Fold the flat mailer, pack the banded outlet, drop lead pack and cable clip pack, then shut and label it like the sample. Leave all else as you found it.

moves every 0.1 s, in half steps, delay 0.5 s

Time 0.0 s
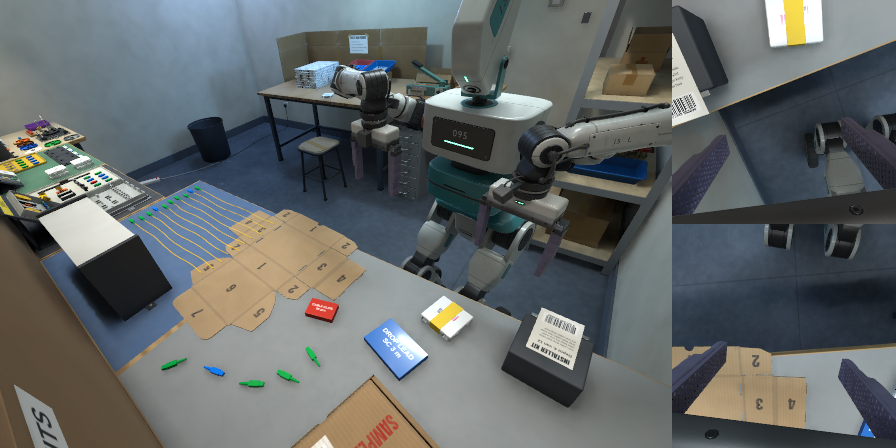C537 R516613439500600500562500421128e502558511 L584631376500600500438500579128e659558374

hold
R500496500 L500496500
R500486500e500484500 L500484500e500484500
R500470500e500468500 L500470500e500468500
R500458500e500458500 L500458500e500458500
R500448500e501456499 L500450500e501456501
R500448500e501456499 L500448500e500456503
R500456500e500458500 L500456500e500458500
R500460500e500458500 L500458500e500458500
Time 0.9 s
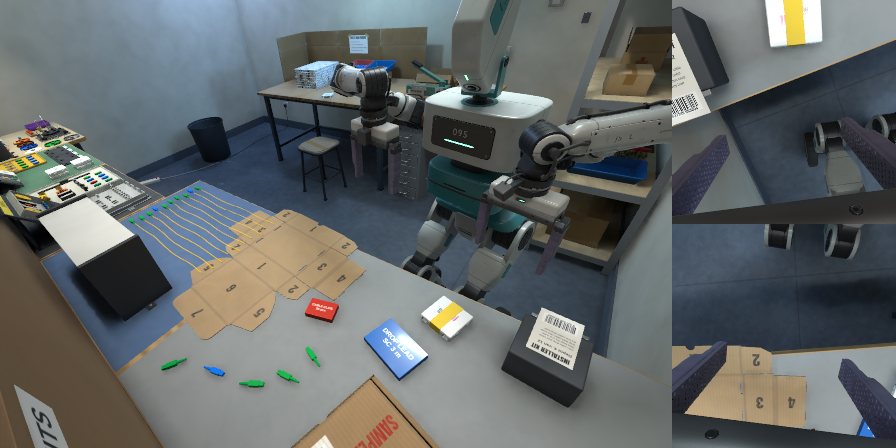C537 R516611439500600500562500421128e502557511 L584629376500600500438500579128e659557374

R500462500e500458500 L500460500e500458500
R501460501e500458500 L500460500e500458500
R500458500e500458500 L500460500e500458500
R500458500e500458500 L500460500e500458500
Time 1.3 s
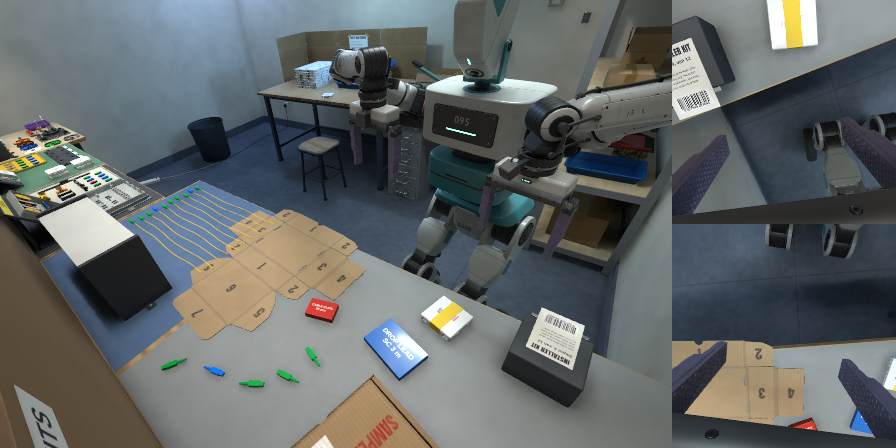C537 R516600439500600500561500421128e503548511 L584618376500600500438500579128e659547375

R500462500e500460500 L500462500e499460499
R500472500e497464500 L500470500e500462497
R500486500e497478500 L500486500e500478497
hold
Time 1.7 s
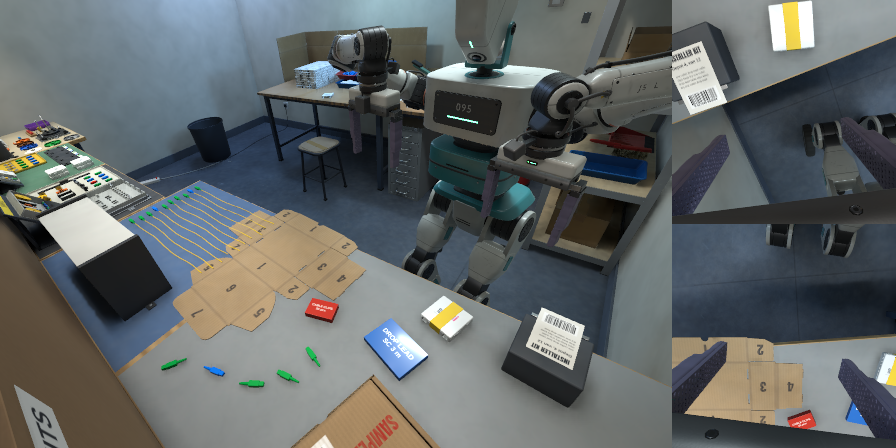C537 R517591439500600500562500421128e503538511 L584609376500600500438500579128e659538375

L500500500
hold
hold
hold
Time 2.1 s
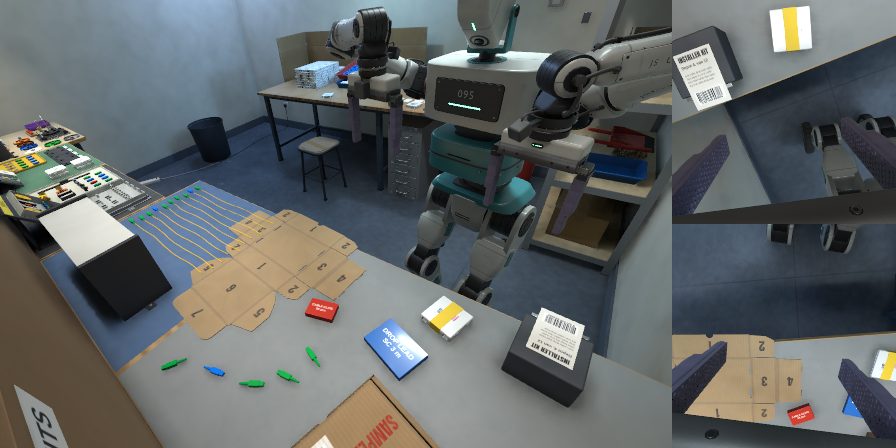C537 R517584439500600500562500421128e502530511 L584602376500600500438500579128e659529374

B500500497
B500500489
B500500479
R499500501 B500500469
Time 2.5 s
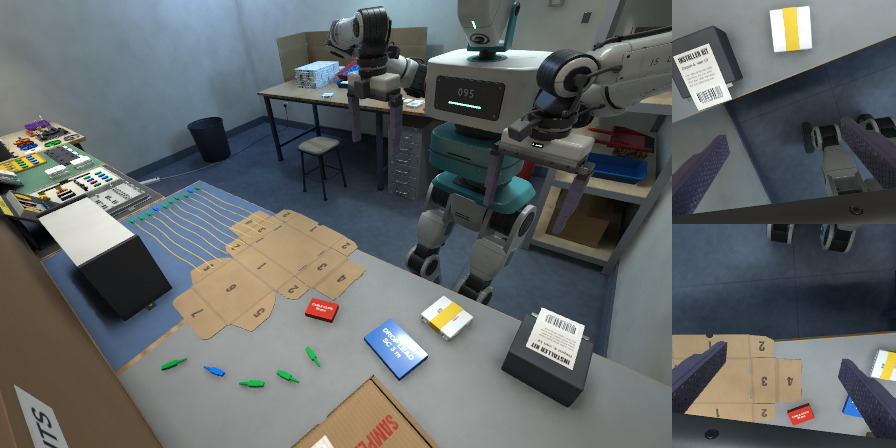C537 R517584439500600500562500421128e502529511 L584602376500600500438500579128e659528374

L497500500 B500500460
R499500501 B500500451
B500500443
B500500436
L499498502 B500500431
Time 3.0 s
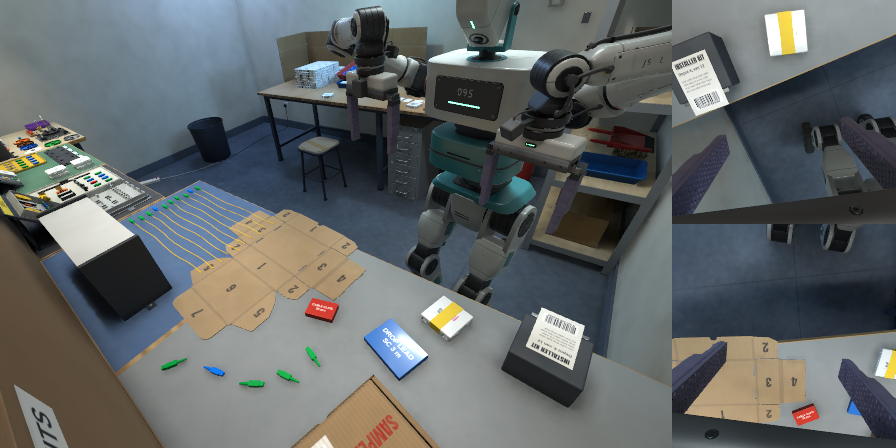C537 R515584442500600500559500419128e503529515 L580602377500600500441500581128e655528373

B500500427
B500500423
R501498503 B500500421
B500500420
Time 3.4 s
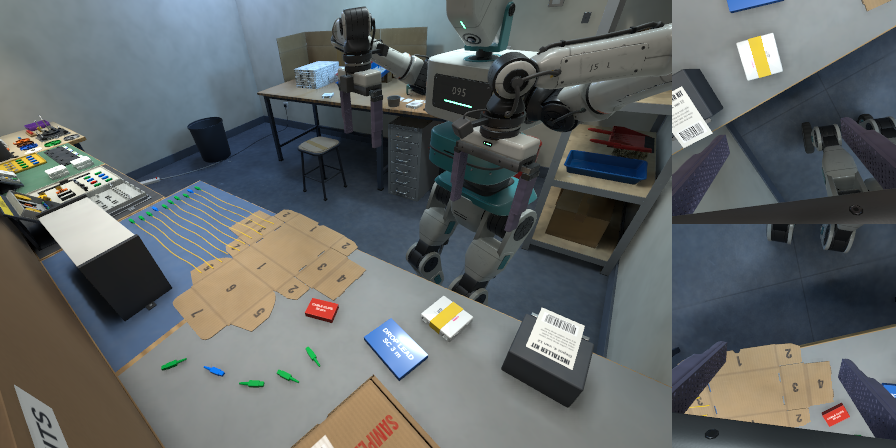C537 R508584456500600500547500412128e507529531 L563602383500600500453500588128e637528368

B500500421
R500500500 L500500500 B500500423
B500500426
B500500430
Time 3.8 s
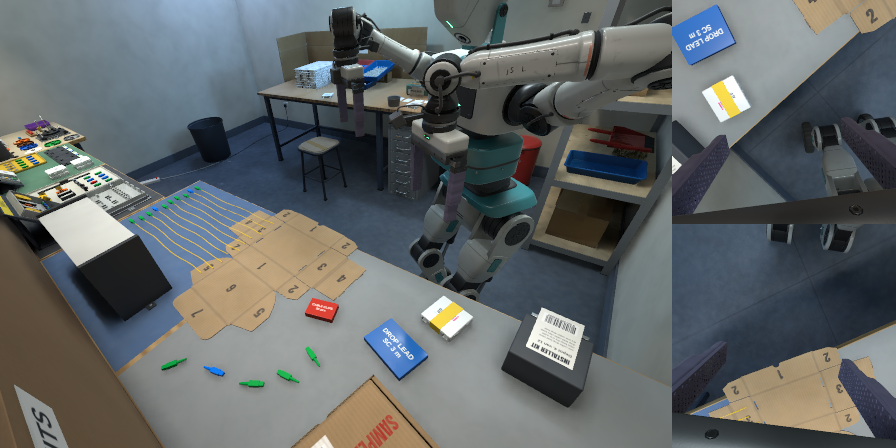C537 R503584480500600500526500403128e518529553 L540602396500600500474500596128e609528366

B500500436
R500500498 B500500442
B500500450
B500500458
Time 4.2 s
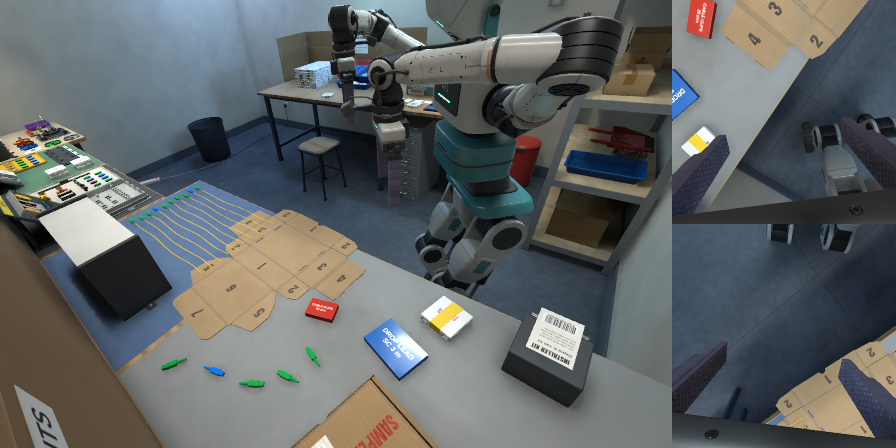C537 R503584507500600500502500400128e535529574 L519602416500600500498500600128e578528371

L502500498 B500500467
B500500477
R500500498 B500500487
L500500498 B501500496
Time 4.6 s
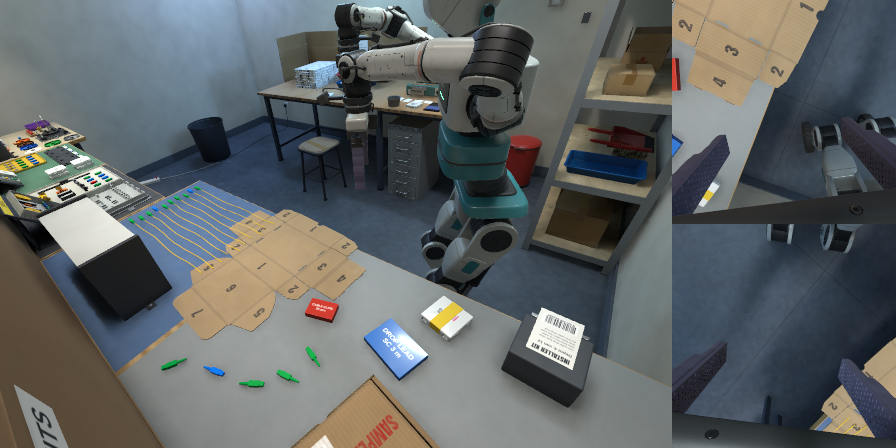C537 R508584528500600500482500402128e553529588 L506602436500600500517500598128e555528380

B507500500
R498500498 B517500501
B528500500
B538500500
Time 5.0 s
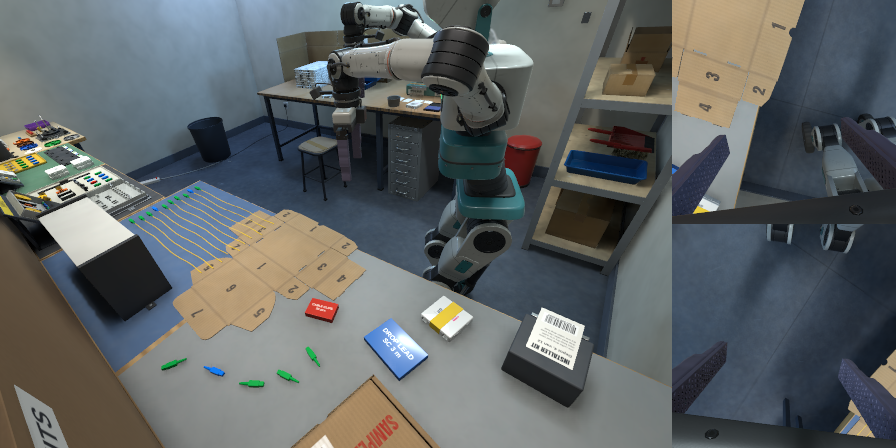C537 R512584539500600500472500404128e563529593 L501602448500600500528500596128e543528386

B546500500
B553500500
B558500500
B563500500
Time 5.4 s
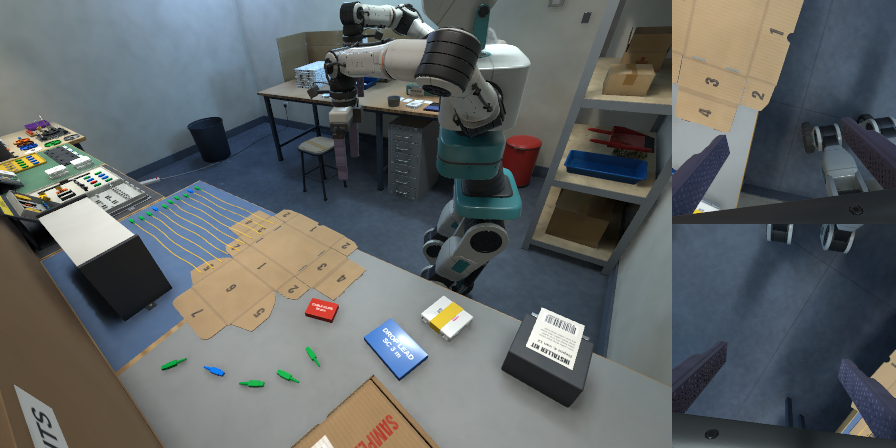C537 R510583540500600500472500404128e560529594 L498601449500600500528500596128e540528387

B566500500
B567500500
B567500500
B565500501
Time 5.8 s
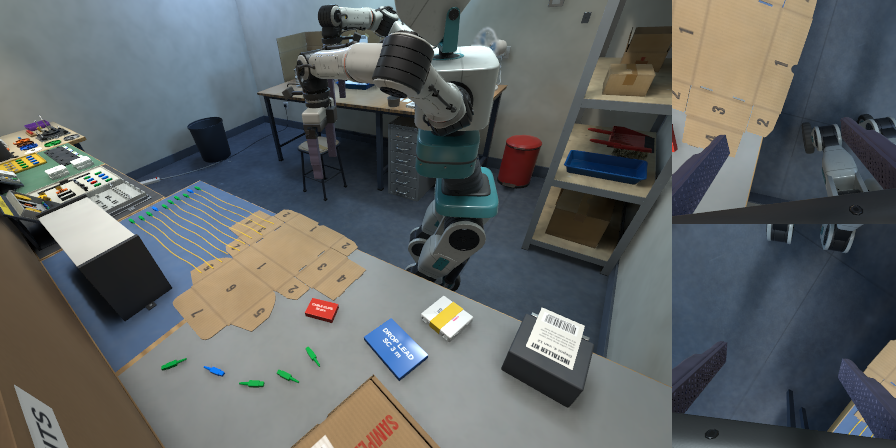C537 R491583546500600500472500404128e542529600 L479602455500600500528500596128e521528393

B562500501
B557500500
B551500500
B544500500
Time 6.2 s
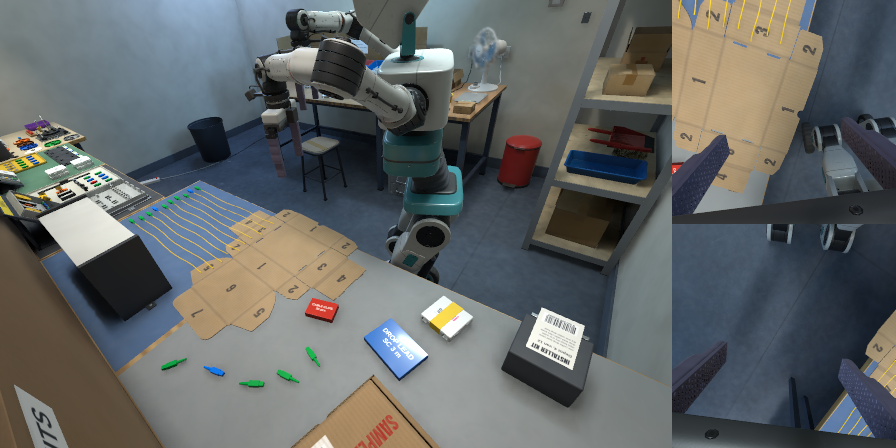C537 R464584554500600500472500404128e515529608 L452602463500600500528500596128e494528401

B535500500
B526500500
R504498499 B516500500
hold
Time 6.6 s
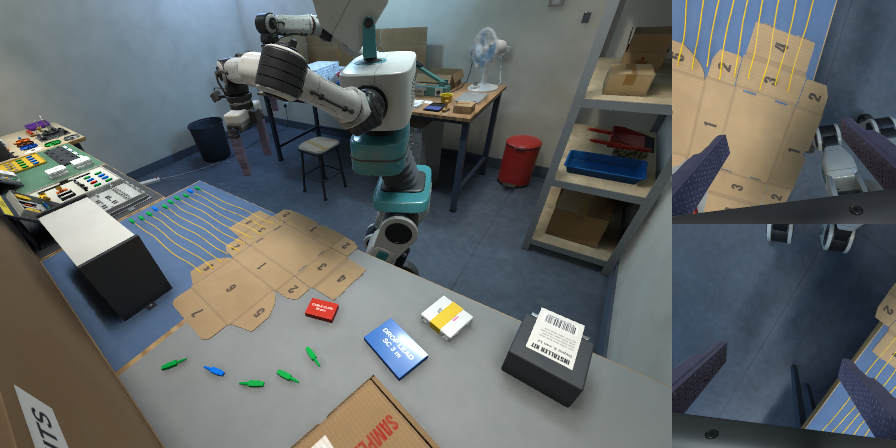C537 R437584562500600500472500404128e488529615 L425602470500600500528500596128e468528409

B501500504
B499500512
B500500521
L500502498 B500500529
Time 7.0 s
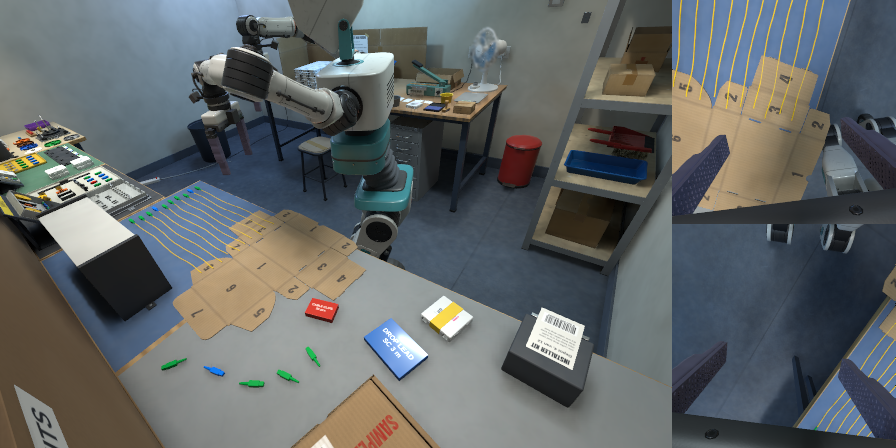C537 R421584566500600500472500404128e473529620 L410602475500600500528500596128e452528413

B501500537
R500500498 B501500545
L500500498 B500500552
B500500558
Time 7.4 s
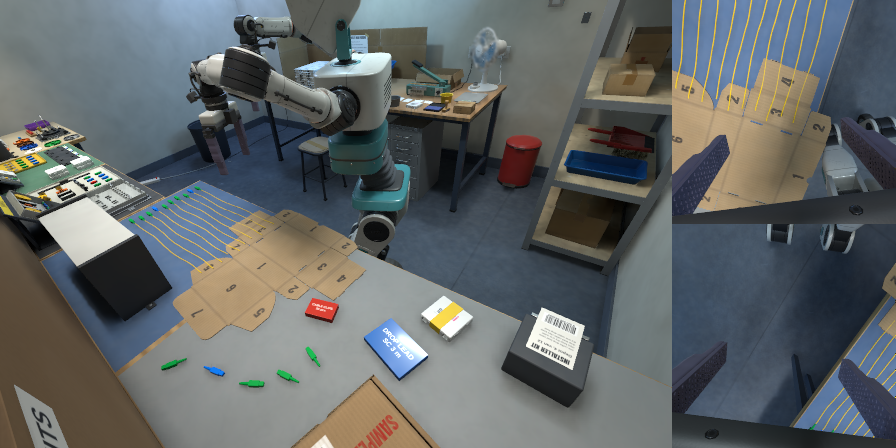C537 R420583565500600500473500404128e470529620 L409601474500600500527500596128e452528412

B500500564
B500500569
B500500573
R500500498 B500500577
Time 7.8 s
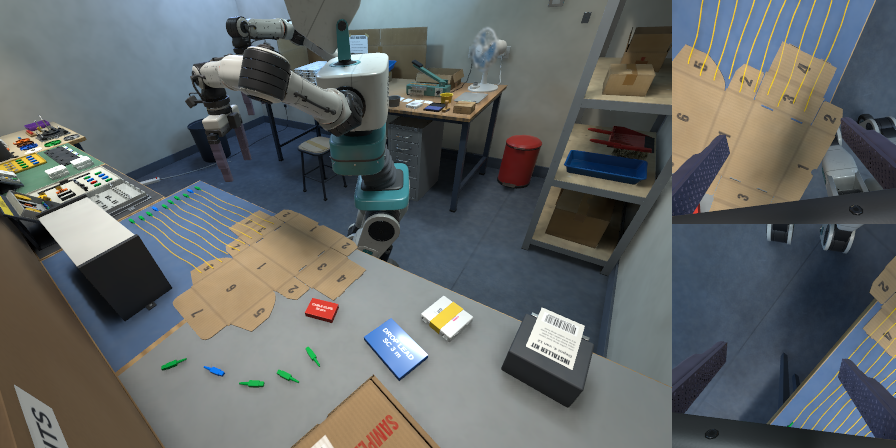C537 R415584554500600500484500401128e459529613 L415602462500600500516500599128e465528406

B500500579
B500500581
B500500582
B500500582
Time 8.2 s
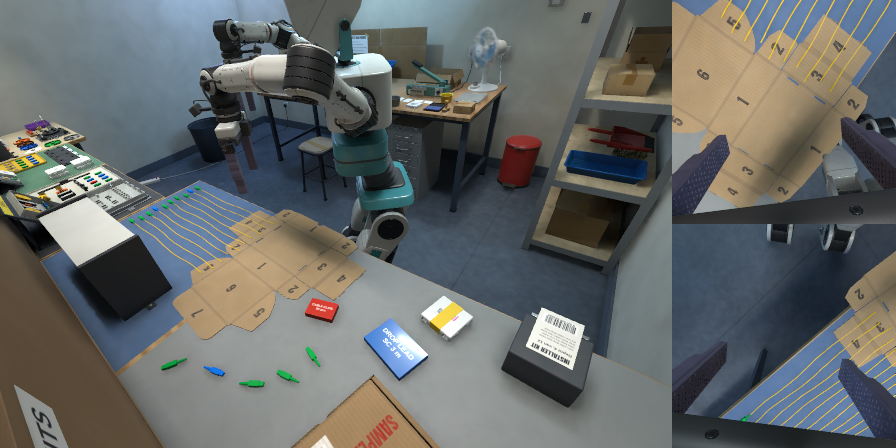C537 R411584533500600500503500400128e442529600 L428602443500600500497500600128e488529397

B500500580
B500500578
B500500575
B500500572
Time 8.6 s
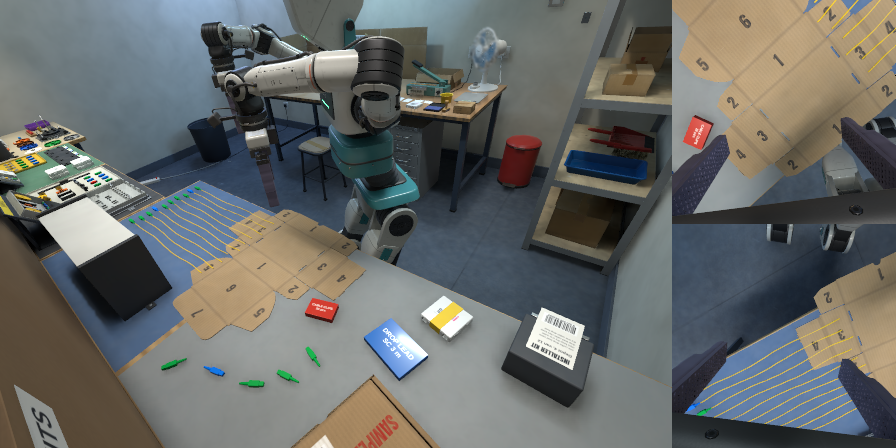C537 R411584506500600500527500404128e426529579 L449602423500600500473500596128e518529393

B500500568
B500500562
B500500556
B500500549
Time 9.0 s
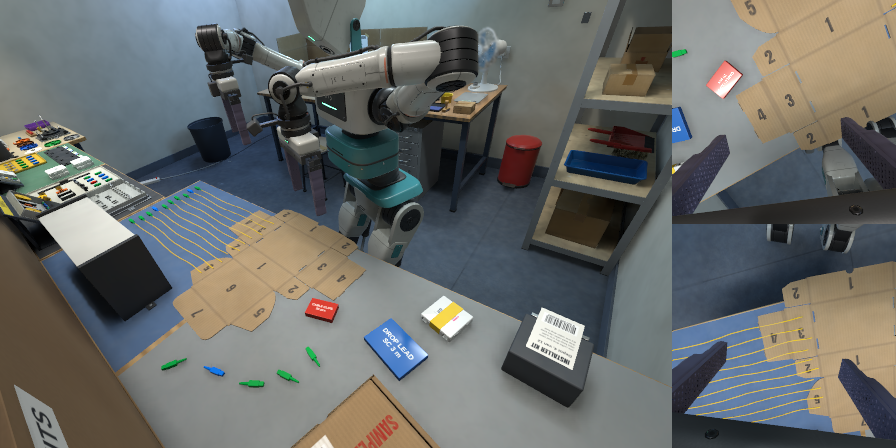C537 R418584480500600500549500413128e414529554 L475602408500600500451500587128e549529396

R498500501 B500500542
B500500534
B500500527
L498500501 B500500518
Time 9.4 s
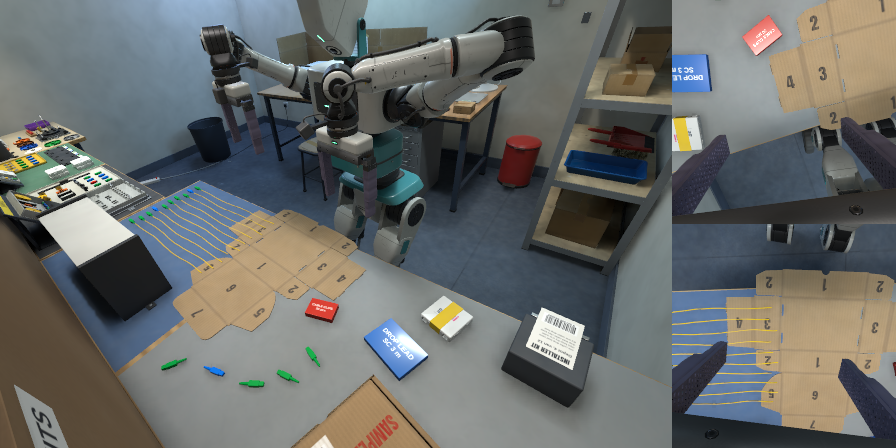C537 R428584460500600500566500425128e409529531 L499602401500600500434500575128e574529405

B500500509
R498500501 L497500499
hold
hold
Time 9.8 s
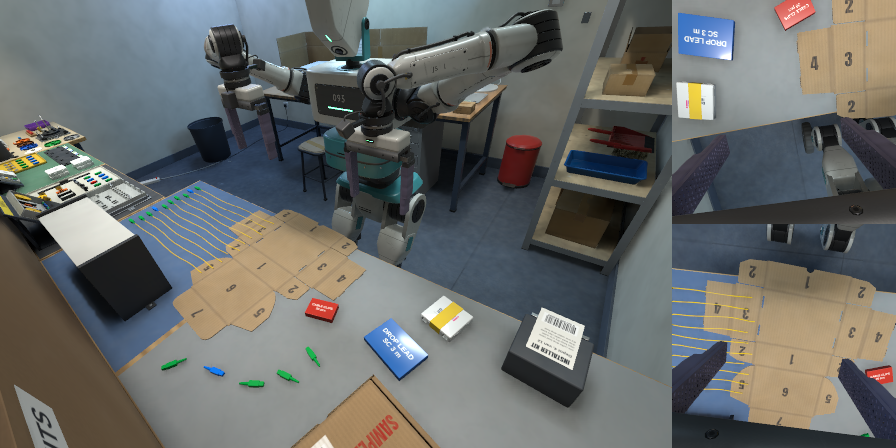C537 R437584448500600500576500435128e409529517 L515602400500600500424500565128e589529413

hold
E498499
E486495
E469489
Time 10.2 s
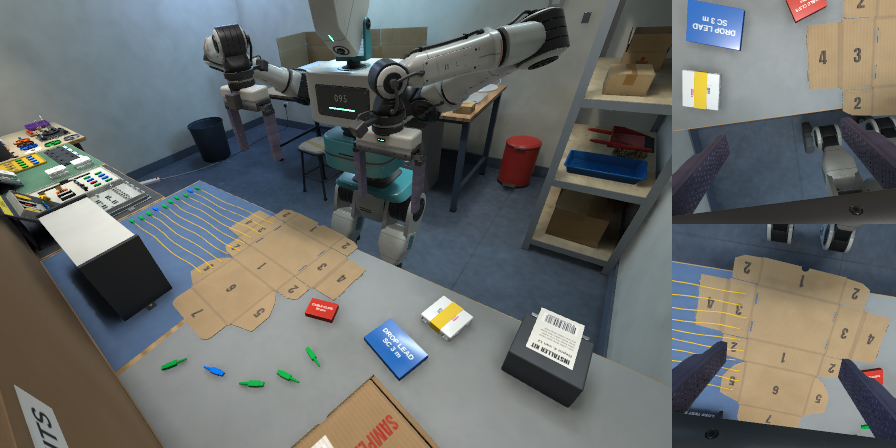C537 R439584445500600500578500437128e409529513 L519602400500600500422500563128e592528415

E460485
E468488
hold
hold
hold
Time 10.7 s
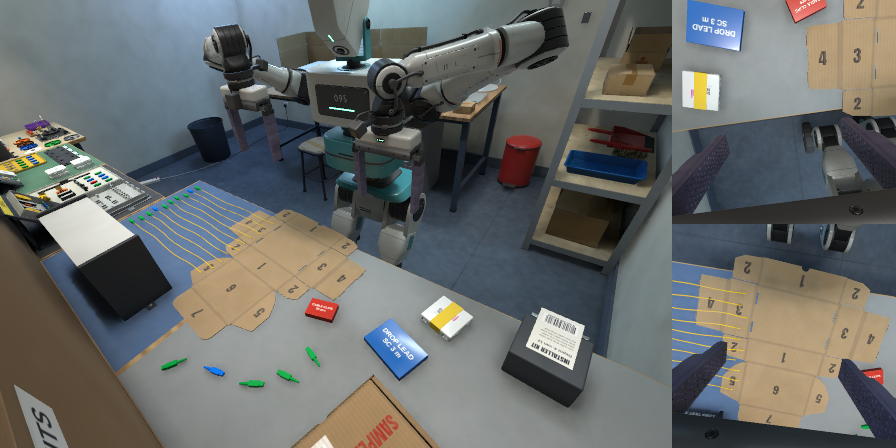C537 R439584445500600500578500437128e409529513 L519602400500600500422500563128e592528415

hold
hold
hold
R494532502498500501472 L495524522511494514460
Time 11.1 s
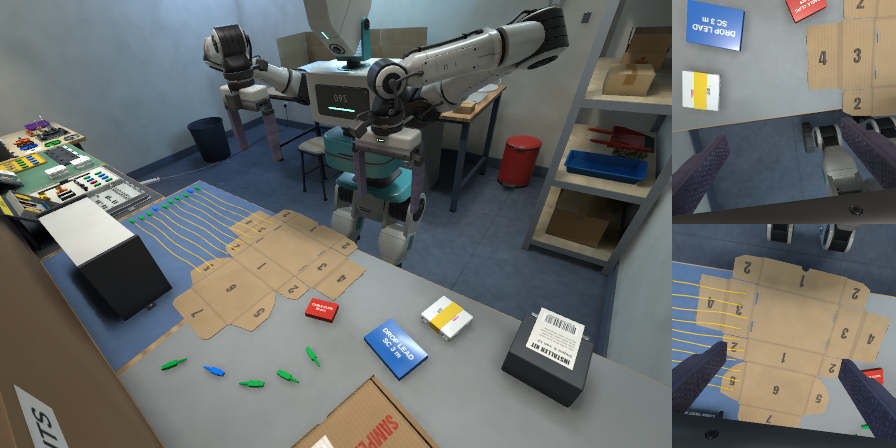C537 R439584445500600500578500437128e409529513 L519602400500600500422500563128e592528415

R487566503497502503500 L490550544525486528460
R481592505495504504500 L486572563535482541460
R478604505494504505500 L482580573541478547500
R478610508495502504500e474538513 L480582578542478549500
R478606508495502504500 L478578574542478546460
R477606506494502505500 L465574572543478547472e556656566
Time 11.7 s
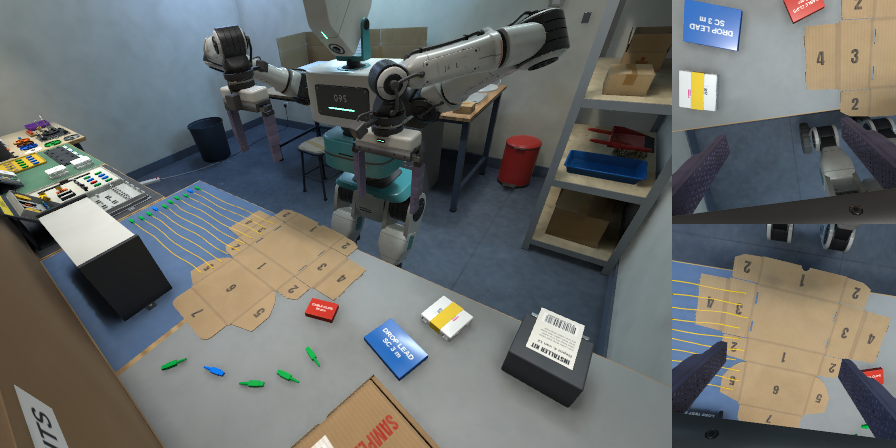C537 R439586446500600499578500437128e408530513 L518604401496600503421495561128e594531415

R477610506494502505500 L450568571542478549500e536614566
R479600506495504504500 L444556561538476534500
R484584505495504504500 L442542546533476515500
R484574503 L445536537528476503500e482522484
